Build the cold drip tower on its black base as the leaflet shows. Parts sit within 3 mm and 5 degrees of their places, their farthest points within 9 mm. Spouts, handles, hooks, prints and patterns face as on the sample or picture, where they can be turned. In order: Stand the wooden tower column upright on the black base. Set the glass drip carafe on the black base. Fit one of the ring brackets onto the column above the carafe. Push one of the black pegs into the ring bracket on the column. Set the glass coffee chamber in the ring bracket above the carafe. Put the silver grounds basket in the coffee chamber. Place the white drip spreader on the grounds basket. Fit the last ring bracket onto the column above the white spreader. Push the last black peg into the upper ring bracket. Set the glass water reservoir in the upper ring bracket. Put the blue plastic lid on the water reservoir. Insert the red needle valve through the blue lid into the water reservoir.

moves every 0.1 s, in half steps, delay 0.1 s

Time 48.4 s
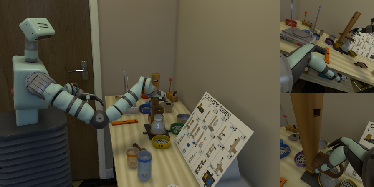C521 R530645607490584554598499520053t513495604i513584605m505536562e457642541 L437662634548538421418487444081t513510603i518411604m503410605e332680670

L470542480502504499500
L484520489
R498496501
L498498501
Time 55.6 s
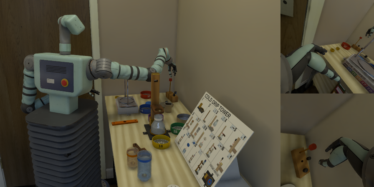C521 R567645738513598488569500572019t513517605i513561605m505536562e520623660 L426674711589539475478489403081t513510603i518411604m503410605e321679663

R514570499499500498500
R510556500
R507540500
R502520499
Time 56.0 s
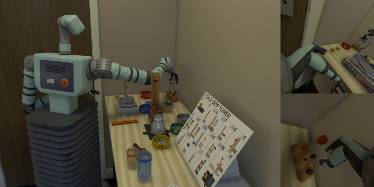C521 R572662738515598486569500572020t513517604i513562605m505536562e518628660 L426674711589539475478489403081t513510603i518411604m503410605e321679663

hold
hold
hold
R500514500t500501500i500498500
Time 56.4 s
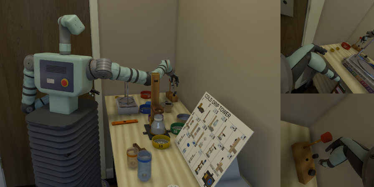C521 R573667738515598486569500572020t513517604i513562605m505536562e518629661 L426674711589539475478489403081t513510603i518411604m503410605e321679663

R503534500t500505500i500496500
R503538500t500501500i500499500
R498534501t500505499i500496499
R497528500t500499500i500501500
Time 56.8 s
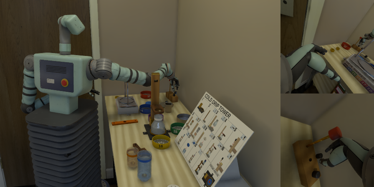C521 R573673738515598486569500572016t513520604i513560605m505536562e516630662 L426674711589539475478489403081t513510603i518411604m503410605e321679663

R498520497
R496510498
hold
hold
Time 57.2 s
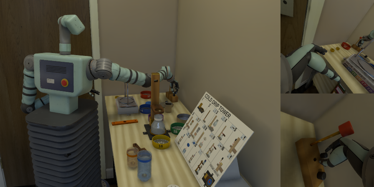C521 R573678738515598486569500572017t513519604i513560605m505536562e515632663 L426674711589539475478489403081t513510603i518411604m503410605e321679663

hold
Rt500504500i500496500
R498494497
Rt500504500i500496500
Rt500504500i500496500
Ri500496500
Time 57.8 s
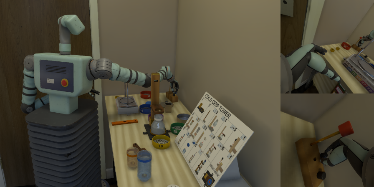C521 R573678738515598486569500572011t513523604i513557605m505536562e515632662 L426674711589539475478489403081t513510603i518411604m503410605e321679663

Rt500503500i500496500
Rt500503500i500495500
Rt500504500i500495500
Rt500502499i500497499
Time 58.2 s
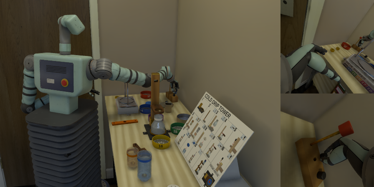C521 R573678738515598486569500572006t513526604i513553606m505536562e515632662 L426674711589539475478489403081t513510603i518411604m503410605e321679663

Rt500507498i501492497m500500499
Rt501513496i502487495m500500497
Rt501514495i502487495
Rt501515495i502487495m500500497
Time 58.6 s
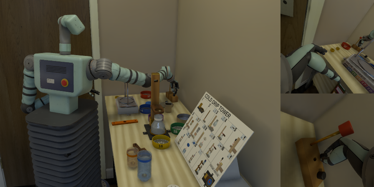C521 R573678738515598486569500572005t513526604i513551605m505537561e515632662 L426674711589539475478489403081t513510603i518411604m503410605e321679663

Rm500500497
Rt501512496i502489496
Rt501507498i501493498m500500497
Rt501506499i501495499
Rm500500498
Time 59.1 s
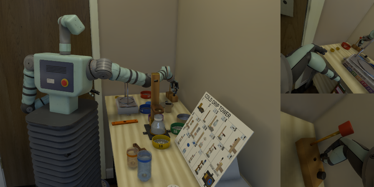C521 R573678738515598486569500572005t513527604i513551605m505537557e515632662 L426674711589539475478489403081t513510603i518411604m503410605e321679663

Ri501494498m500501498
R496484498
R496464498
R499448498
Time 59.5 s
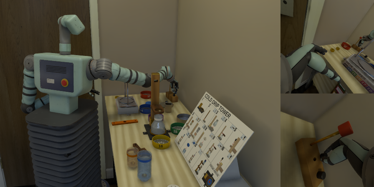C521 R573678738515598486569500572005t513526604i513552605m505537554e516632662 L426674711589539475478489403081t513510603i518411604m503410605e321679663

R499438498
R489430496499500498500
R477424493498504497500
R467418490498508497500t501507498i501493498e513478490
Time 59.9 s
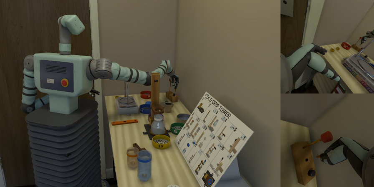C521 R573665738515598486569500572006t513526604i513551605m505538554e518628661 L426674711589539475478489403081t513510603i518411604m503410605e320679663

R458412494496510498500t501509497i501492497
R454408502496510498500t501510497i501490497m500500499
R453410514497510500500t501511496i502489496
R451412522499510498500t501513496i502487496
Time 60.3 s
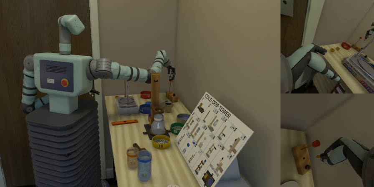C521 R566650737516597483573500568005t513527604i513551605m505538554e520624660 L426674711589539475478489403081t513510603i518411604m503410605e320679663

R452412526500510500500t501514495i502486495
R453412528500510500500t500509497i501490497
R455412527501508502500t500505499i501494499
R457412523501506502500
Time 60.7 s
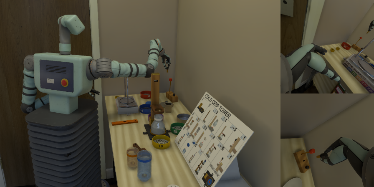C521 R555629743515597481579499562005t513527604i513551605m505538553e516617670 L426674711589539475478489403081t513510603i518411604m503410605e321679663

R460416520501504502500i501494498m500500501
R465428517504504502500t501506498
R473444511
R482464506
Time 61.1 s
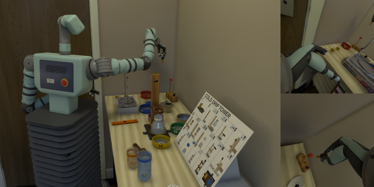C521 R547612747513598483581500559006t513526604i513551605m505538554e511607679 L426674711589539475478489403081t513510603i518411604m503410605e321679663

hold
hold
hold
R498496497
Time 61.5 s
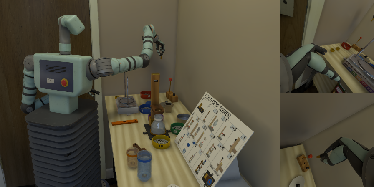C521 R545608749513598483581500558006t513526604i513552605m506538554e510605681 L426674711589539475478489403081t513510603i518411604m503410605e320679663

B499501497
B496504488
B492508475
B489513462
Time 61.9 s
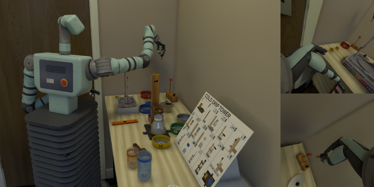C521 R547608744512598482583500556006t513526604i513552605m506538554e510605679 L427675710588539473476489404081t513510603i518411604m503410605e320679664

B485516450
B482520441
B480522434
B480524429
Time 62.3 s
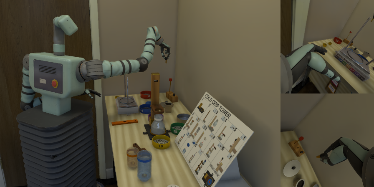C521 R552607714509598481590500543006t513526604i513552605m506538554e506605658 L428674700583539460460489409081t513510603i518411604m503410605e316678671

B479525426
B478525426
B479524428
B481522433
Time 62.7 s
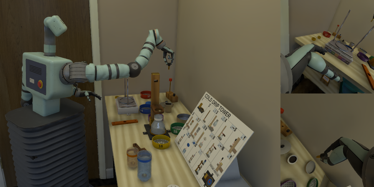C521 R553608677506598479597500524006t513526604i513552605m506538554e495605628 L428674688573539444443489418081t513510603i518411604m503410605e313679682

B483520441
B485516451
B488513462
B492509474
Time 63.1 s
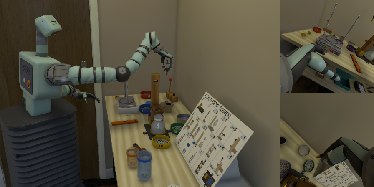C521 R545607641502598479600499504006t513526604i513552605m506538554e481605605 L426674675561539431428489431081t513510603i518411604m503410605e312679692

B497504487
hold
hold
hold
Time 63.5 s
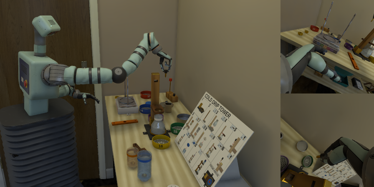C521 R544607635501598479600499501006t513526604i513551605m506538554e476605600 L425674673558539429426489434081t513510603i518411604m503410605e312679695

hold
hold
hold
hold
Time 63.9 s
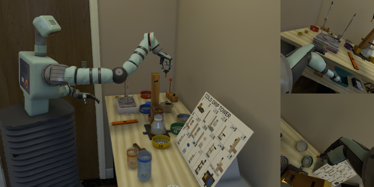C521 R544607635501598479600499501006t513526604i513552605m506538554e476605600 L425674673558539429426489434081t513510603i518411604m503410605e312679695

hold
R486514498499498498500
R469534496495494496500
R458552494492492496500t500507498i501493498
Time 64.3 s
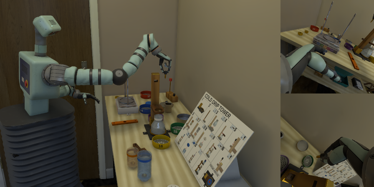C521 R542610635502597478600499502006t513526604i513551605m506538554e476607599 L425675673558539429426489434081t513510603i518411604m503410605e312679695

R451566495491492494500t499508498i501492498
R445576494491490494500t500510497i502490497m500500499
R445578494491490494500t501511497i502489496
R450574490491490494500t501513496i502487495
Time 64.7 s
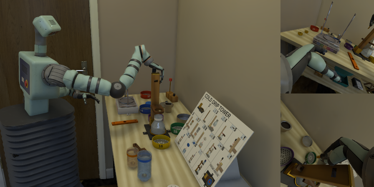C521 R532626633509595471599494510005t512527604i513551605m506538553e474622590 L425674673558539429426489434081t513510603i518411604m503410605e312679695

R457568487492492496500t502514496i502486495
R477552483496496498500
R493534480t501512496i501489496
R497514487t501507498i501493498
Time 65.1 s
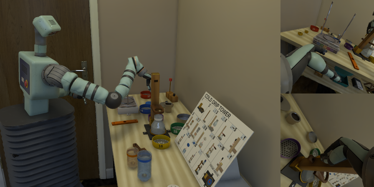C521 R526639630513594468599491515005t512527604i514551605m506538553e470633581 L425674673558539429426489434081t513510603i518411604m503410605e312679695

Rt501505499i501494499
R497496500m500500501
hold
hold
R497500500
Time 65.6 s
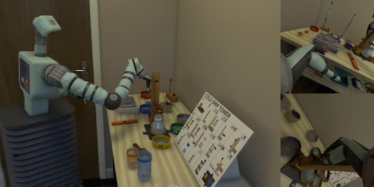C521 R526641628513594468599492515006t513526604i514551606m506538553e469634579 L425674673558539429426489434081t513510603i518411604m503410605e312679695

R497502500
R499502498
R498502497
R498502497
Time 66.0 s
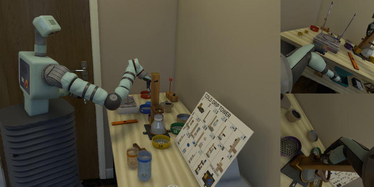C521 R526642628513594468599492515006t513526604i514551606m506538554e469634578 L425674673558539429426489434081t513510603i518411604m503410605e312679695

R497502500
R497502500
R497502500
R497504500
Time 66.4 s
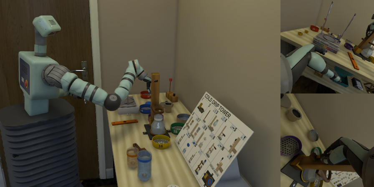C521 R526643628513594468599492515006t513526604i514551606m506538554e468635578 L425674673558539429426489434081t513510603i518411604m503410605e312679695

R497506500
R498506501
R498508501t501507498i500493498
R497510500t502509497i501492497
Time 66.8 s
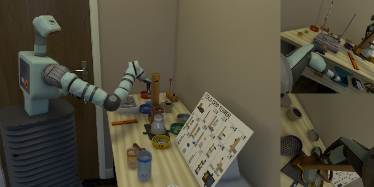C521 R526644628513594468599492515006t513526604i514551606m506538554e468636577 L425674673558539429426489434081t513510603i518411604m503410605e312679695

R497510500t502510497i501490497m500500499
R499512498t502511497i502489496
R499512498t502512496i502487495
R499512498t502514496i503486495
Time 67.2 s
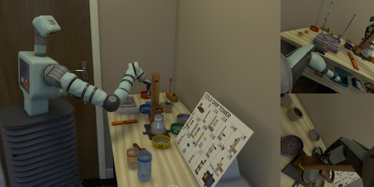C521 R526646628513594468599491515005t513527604i513551605m506538553e468636577 L425674673558539429426489434081t513510603i518411604m503410605e312679695

R499512498
R499512498
R497512500
R497508500
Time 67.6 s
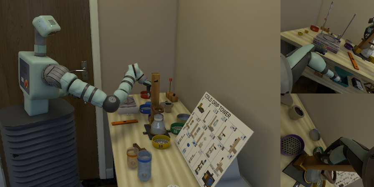C521 R526649628513594468599491515004t512527604i515551605m506538553e467637577 L425674673558539429426489434081t513510603i518411604m503410605e312679695

hold
hold
R497500500t503510497i501490496
R498496501t501503499i500496499
Rt500499500i500501500
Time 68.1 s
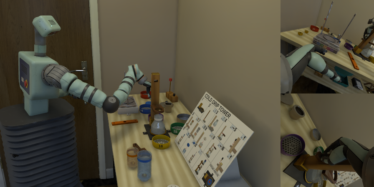C521 R526650628513594468599492515004t512527604i515551605m506538553e467637576 L425674673558539429426489434081t513510603i518411604m503410605e312679695

Rt500499500i500501500
R496496501t500499500i500502500
R496494501t500498500i500502500
R497486500t500494500i500506500m500500501
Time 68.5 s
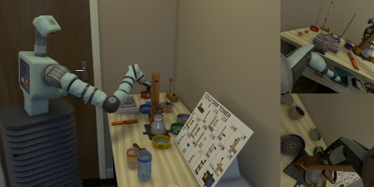C521 R526650628513594468599492515007t511526604i515553606m506538553e467637577 L425674673558539429426489434081t513510603i518411604m503410605e312679695

R496478498t501494500i499506500m500499505e506488501
R488478497m500500505
R478484497i499502500m500500505
R475492497t501499500i499501500m500500505
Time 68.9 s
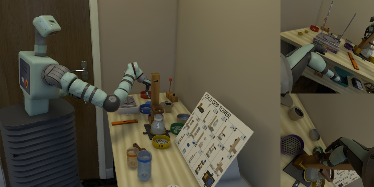C521 R525646628513594468599492515016t512520604i514559606m506537557e467636576 L425674673558539429426489434081t513510603i518411604m503410605e312678695

R476496498
R484496499
Rm500500501
hold
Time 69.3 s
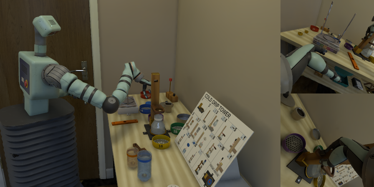C521 R521646627513594468599492515017t513519604i513560606m506537561e466638576 L425674673558539429426489434081t513510603i518411604m503410605e312678695

Rm500500501
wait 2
R497500500
R497504500
R496508498
R496510498
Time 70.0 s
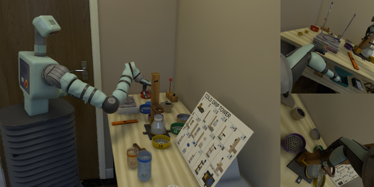C521 R521646627513594468599491515017t513519604i513561606m506537562e466638575 L425674673558539429426489434081t513510603i518411604m503410605e312678695

R499510498i500498499
R499512498
R499516498
R499518498i501497500
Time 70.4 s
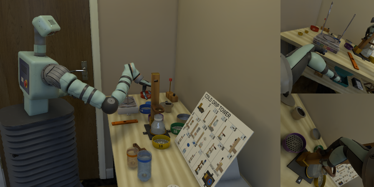C521 R521647627514594468598490515018t513519604i512562605m506537562e466638575 L425674673559539429426489434081t513510603i518411604m503410605e312678695

R500522497i501496500
R502526496i502495501
R502500499500500503500
Ri502494501
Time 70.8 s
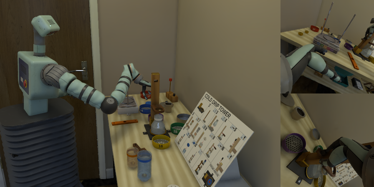C521 R520647627515593468598489515018t513519604i512563605m506537562e466639574 L425674673559538429426489434081t513510603i518411604m503410605e312678695

hold
Ri501497500
hold
Ri501498500
